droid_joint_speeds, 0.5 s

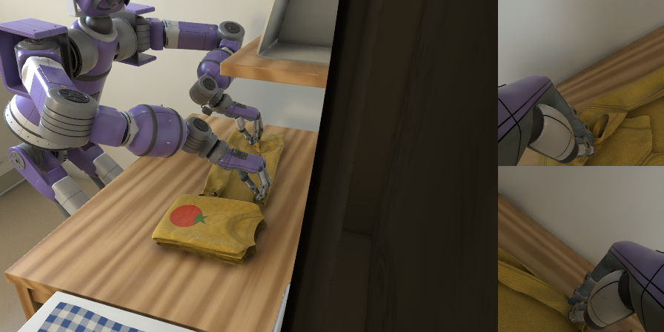R joints 118 40 -109 102 18 -47 88, 640 -91 26, 34 8 -94, 91 21 35, 0, tips 16 39 125, 22 52 126, 4 48 126, -12 47 121. L joints 120 45 -113 128 23 -97 118, 514 176 31, 27 13 -96, -86 -41 -29, 0, tips 16 -39 125, 22 -50 126, 7 -49 126, -12 -46 122. Torso joints 324. Base. Camera 939 -919 592, -32 81 -49, 92 39 3

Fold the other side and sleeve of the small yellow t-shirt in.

[0.00, 0.01, 0.00, 0.01, 0.00, -0.01, 0.00, 1.00, 0.000, 0.000, 0.000, 0.000, 0.000, 0.000, 0.000, 0.000, 0.000, 0.000, 0.000, 0.000, -0.02, -0.03, 0.01, 0.02, 0.01, -0.08, 0.04, 1.00, 0.000, 0.000, 0.000, 0.000, 0.000, 0.000, 0.000, 0.000, 0.000, 0.000, 0.000, 0.000, 0.000, 0.000, 0.000, 0.000]
